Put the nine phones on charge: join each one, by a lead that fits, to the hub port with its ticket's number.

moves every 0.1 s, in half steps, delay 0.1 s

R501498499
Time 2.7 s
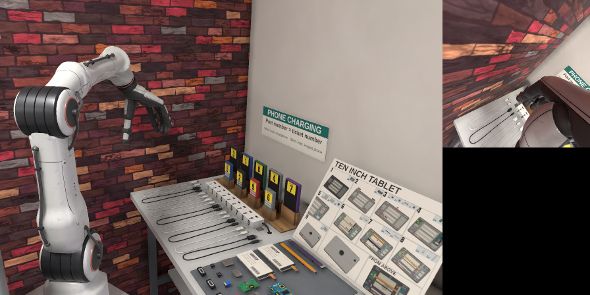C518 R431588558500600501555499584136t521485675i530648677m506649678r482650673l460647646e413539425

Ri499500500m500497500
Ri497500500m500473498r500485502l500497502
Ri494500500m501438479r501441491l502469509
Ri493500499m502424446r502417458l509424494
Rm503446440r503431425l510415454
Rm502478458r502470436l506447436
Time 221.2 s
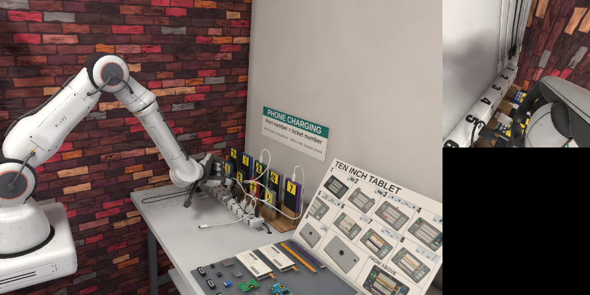C518 R513640573587535535461506592000t524557655i526575657m510564589r485561579l469559572e424526487

R500504500498504499500
R501510503498506499500
R499510504498504499500i501494497
R498506499
R499504497
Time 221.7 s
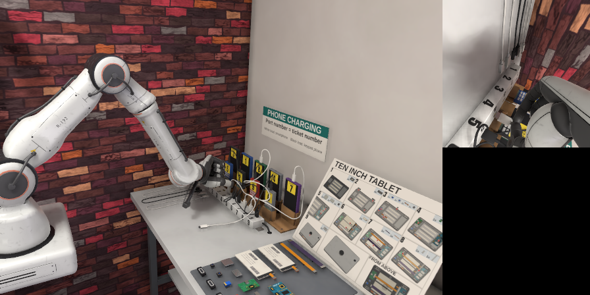C518 R514642574588535532464508593000t524557655i526575657m510564589r485561579l469559572e424527489

hold
R499502497
Rt501508496
Rt501509495i501492496
Rt502511494i502491495
Rt502512493i502490494
R499496496t502514493i502489494
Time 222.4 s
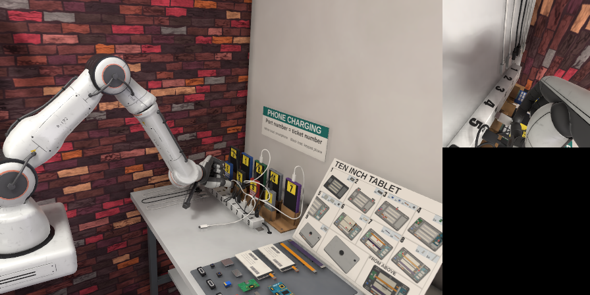C518 R514642574588535532464508593000t524557655i526575657m510564589r485561579l469559572e424528489

R497492495505500497500
R497492495514496490500t502512494i502490495
R497496495520494485500t502510494i502491495
R499500496514494488500t502509495i502492496
Rt502510494i502491495
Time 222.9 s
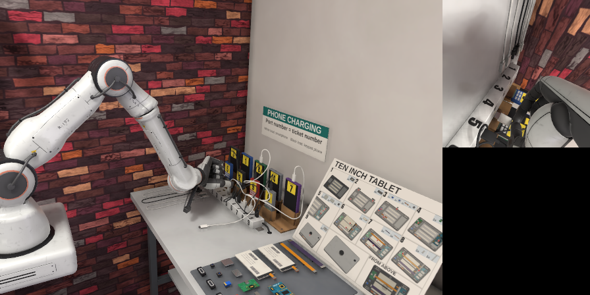C518 R513641574589528536462502592000t524557656i527575657m510564589r485561579l469559572e426530489

Rt501509495i501492496
R499496497t500507496i500494497
Rt501507496
hold
hold
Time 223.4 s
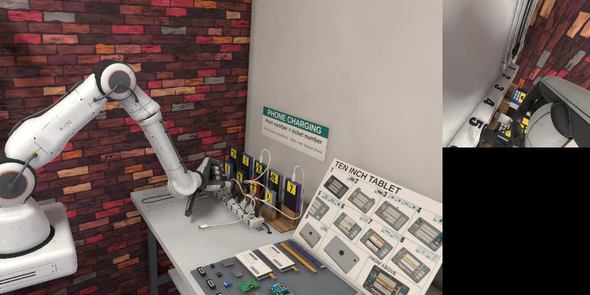C518 R513641574589524538461501592000t524557656i526575657m510564589r485561579l469559572e428531489

R498500499
R500502500
R500502500
R499502497
R499502497
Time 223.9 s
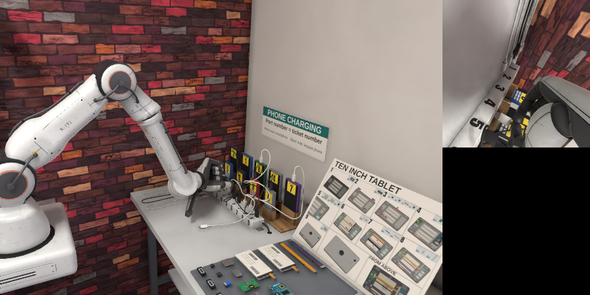C518 R514641574589524538461501592000t524557656i526575657m510564589r485561579l469559572e428532489

R499502497
hold
hold
hold
Rt501508495i501493496
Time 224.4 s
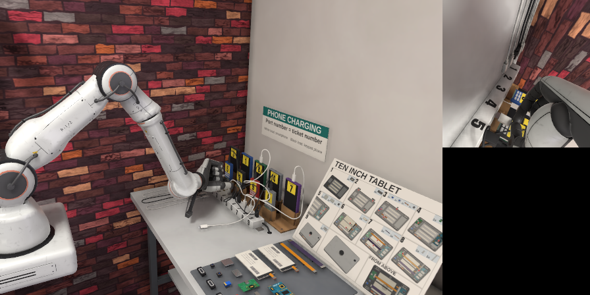C518 R514642574589524538461501592000t524557656i526575657m510564589r485561579l469559572e428532490

Rt502509495i502492496
Rt502511494i502491495
R499500497t502512493i502490494
R497500497t502513493i502489494
Ri502488493
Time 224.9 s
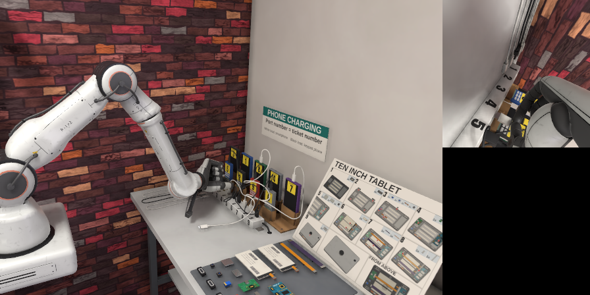C518 R514642574589524538461501592000t524557656i527575657m510564589r485561579l469559572e428532490

R497500497
R497502497
hold
R495502496
R496502494
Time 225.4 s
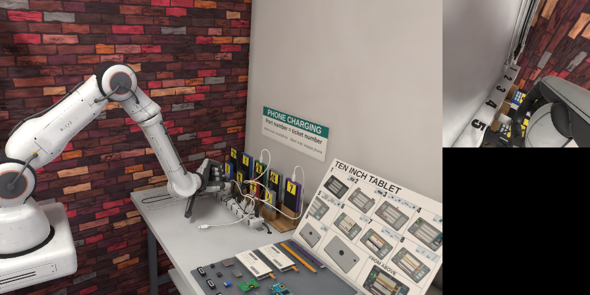C518 R513642574589524538461501592000t524557656i526575657m510564589r485561579l469559572e428532490

hold
R497502497
R495502496
hold
hold
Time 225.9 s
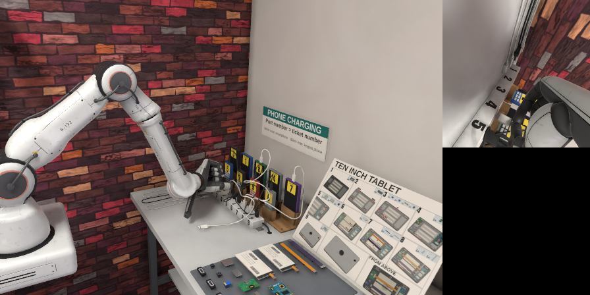C518 R513642574589524538461501592000t524557656i526575657m510564589r485561579l469559572e428532490

hold
R497504497t504521487i504481488m500500502r500500501l500500501
Rt505530480i506473481
R496506494t506531479i507473480m500500501
Ri507472479m500500499r500500499l501500500
R496508494l501500499
R495510496
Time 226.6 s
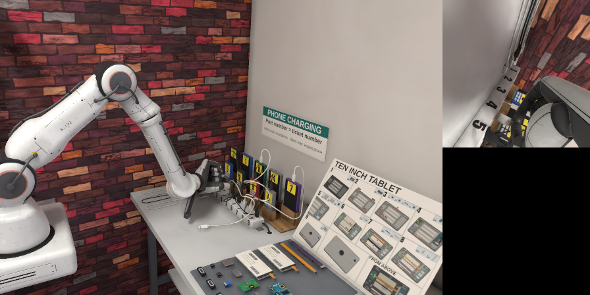C518 R512642573589524538461501592000t524558656i526574657m510564590r486561580l469559573e428532490

R495512496
R495516496
R496518494
R496522494
R496524494
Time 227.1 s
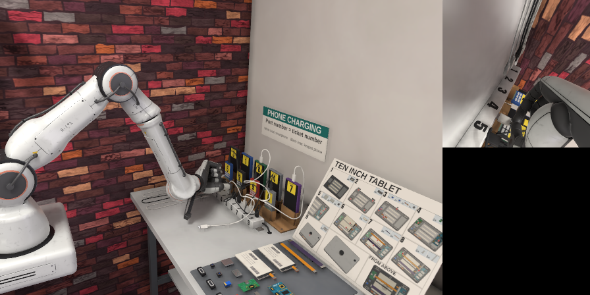C518 R512644573589524538461501592000t524558656i526574657m510564589r486560579l469559572e429533490

R495522496
R494524494
R494528494
hold
hold
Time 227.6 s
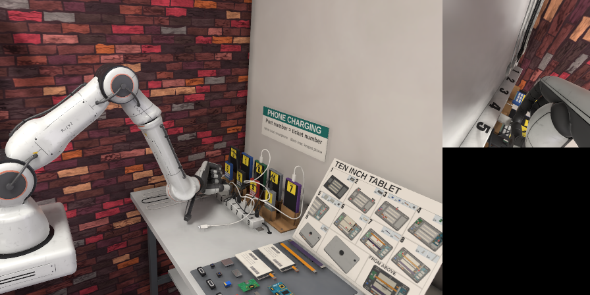C518 R512644573590523538460501592000t523558656i526575657m510564589r486560579l469559572e429534490

hold
R496512494499500502500
R499500496500500500500r500501500
R499496497t504522485i504480486m500500503r500499502l501499502
Rt502504495i501497495m499500506r500497509l501498504
Rt501490499i499510499m499497511r500498508l501497510
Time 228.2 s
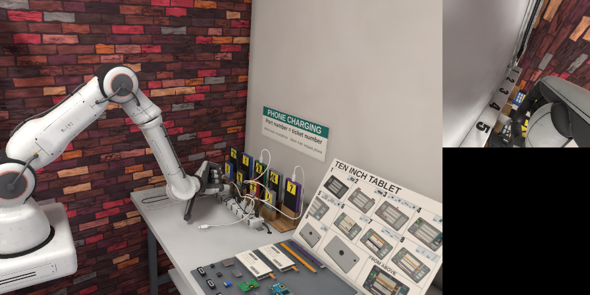C518 R512644573589523538461501592000t524558656i527575657m510563591r486560581l469559573e429533490

Rt500488500i498512500m499498512r500498510l501498506
Rt500488501i498512502l500499503
Rt500496500i499504501m500500503r500499504l500500502
Rm500501502r500500502
Rl501500502
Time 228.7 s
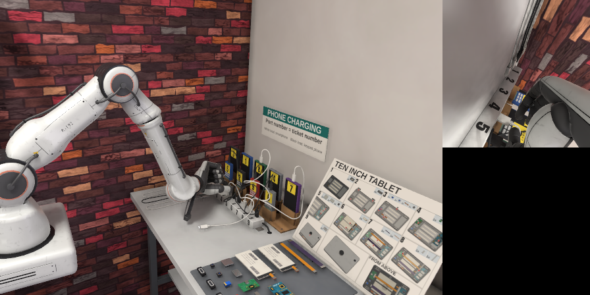C518 R512644573589523538460501592007t524546655i525587657m509561604r486557593l469556582e429533490

Rt500501500i500499500l501500502
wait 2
R477486486
R452472472501500504500
R442468454507498517500
R447476438514496534500
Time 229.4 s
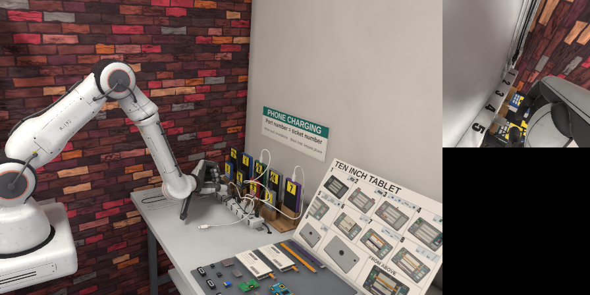C518 R506640569589525539460499592006t525547655i525587657m509562605r486557594l470556584e424526486

R462484431519494546500
R476486433521494553500
R494490441521494557500
R509490448519494559500
R520488452515492557500
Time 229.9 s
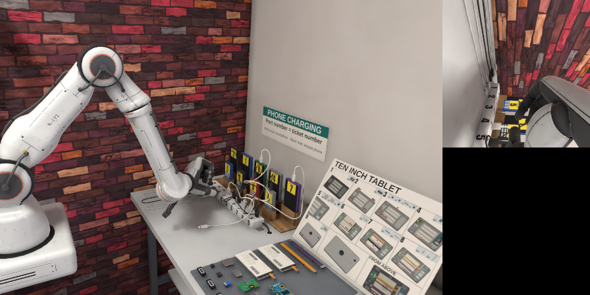C518 R497638553568553550464465586006t525547655i525587657m509562605r486557594l470556584e426521472

R526488454512488559500t500502500i500497500
R526488454505488561500t500505498i501494497m500500499r500500499
R526488454497488560500t500501500i500498500m500500501r500500501
R526486454488486555500t500505498i501494498m500500499r500500499l500500499
R526490454480488554500t501511495i502489495m500500496r500500496l500500496
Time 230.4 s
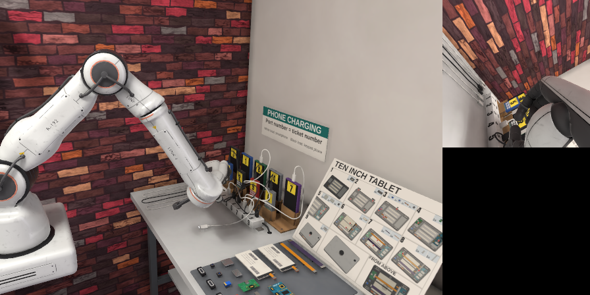C518 R501637543530575558478446581001t525550654i526583656m509562604r486557594l470556584e432524464

R521494456471492551500t500499501i500501501m500500501r500501500l500499501
R515502454465496550500r500500502l500500502
R502510454462500546500
R494520454458504543500l501500501
R488526454457508541500
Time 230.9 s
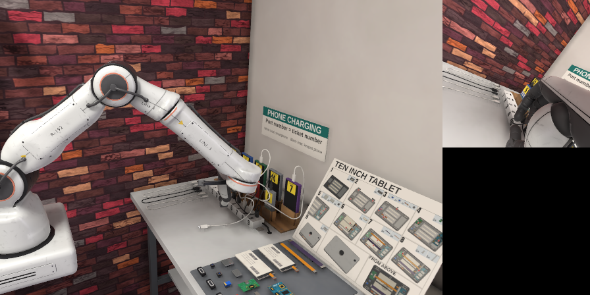C518 R503639528482593532497467594001t525550655i526583657m509562605r486557594l469556584e439531461

R487530456457510536500
R488540465463510528500
R491544476473508518500
R494530487485504508500
R495510496
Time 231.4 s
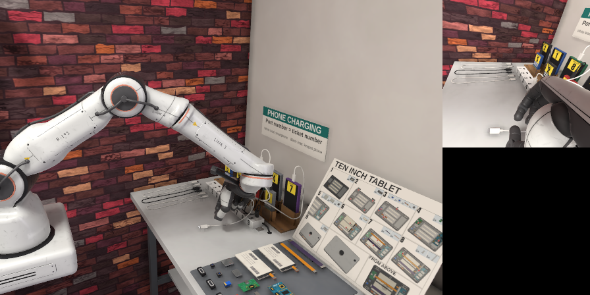C518 R500648517459591507510497599002t525550655i526584657m509562606r486557594l470555585e443537463

R497498501499500497500
hold
R497500501500496500500
R487514506500478500500
R478528516498458499500
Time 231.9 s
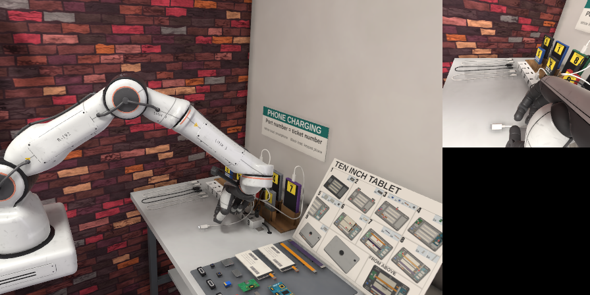C518 R499650517458591504509500600002t525550655i526584657m509562606r486557594l470555585e443538464

R472538520496448499500
R475538519496450499500
R482536511497466501500
R490532505499484502500t500504500i500497500
R496520499500496500500t500506500i500495500
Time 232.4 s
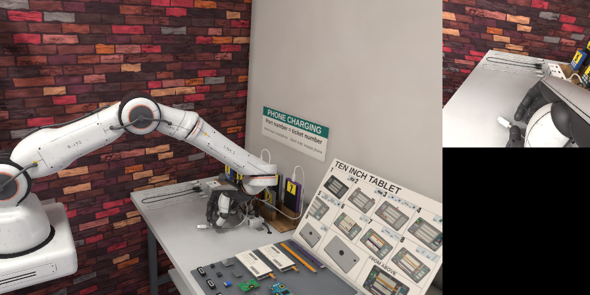C518 R494659520461591485470503595002t525550655i526584657m509562606r486557594l470555585e448551473

Ri501494500
Rt500504500i501494500
Rt500503500i501494500
Rt500504500i500494499
Rt500504500i500500499
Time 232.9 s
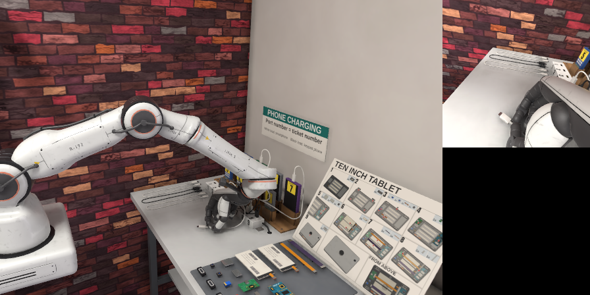C518 R494662520461591484468503595000t525556655i527576658m509561605r486557594l470555585e449553474

Rt500505499
Rt500506499
Rt500500499i500498499
Rt500503498i500495498m500500499r500500498l500500499
R498490499t501503497i501494497m500500496r500501496l500501497
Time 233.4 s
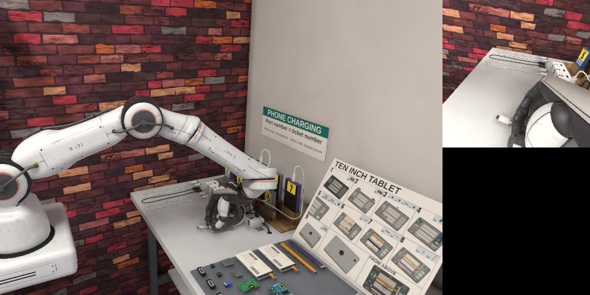C518 R494662520461591484468503595000t524560655i526578658m509562606r486557594l470555585e449553474

R498480499t501504498m500500496r500500496l500500496
R500468500m500500496r500501496l500501497
R498464499t500505498i500495498m500500497l500501498
R498474499i501494497m500500497r500501497l501501498
Rt501506497m500501497l501500498
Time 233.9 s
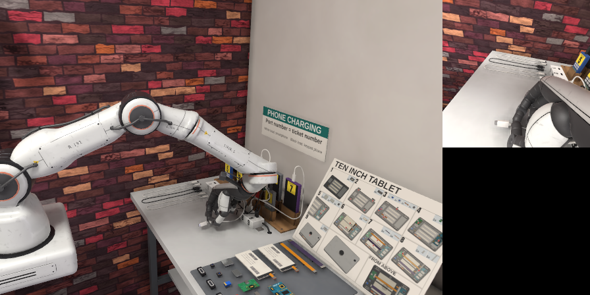C518 R494656520461591485468503595000t524559655i527576657m509562600r486558589l469557580e448549473

Ri501493496m500501497r499501497l500500498
Rt501507496i501493496m500500497l500500498
R499498497t501508496i501492496r499501498l500501498
Ri502492495m500500498r500501498
Rt501509495i502491495m500501498r500501498l501501498
